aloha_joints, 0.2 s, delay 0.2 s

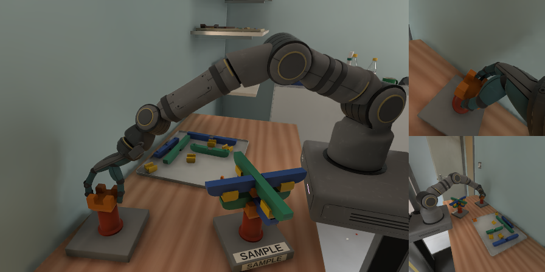R joints -27 60 -12 64 51 22 -21, 642 270 118, -5 33 -94, 99 17 1, 57, tips 14 4 105, 18 73 105, 3 74 105. Torso joints 547. Base. Camera 302 648 492, 23 -88 -42, -96 -26 2
[-0.469, 1.046, -0.215, 1.118, 0.887, 0.377, -0.362, 0.71, 0.014, 0.004, 0.105, 0.018, 0.073, 0.105, 0.003, 0.074, 0.105, 0.547, 0.000, 0.000, 0.000]

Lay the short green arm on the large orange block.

[-0.507, 0.942, -0.281, 1.181, 0.851, 0.423, -0.281, 0.73, 0.013, 0.005, 0.105, 0.018, 0.073, 0.105, 0.003, 0.072, 0.105, 0.547, 0.000, 0.000, 0.000]
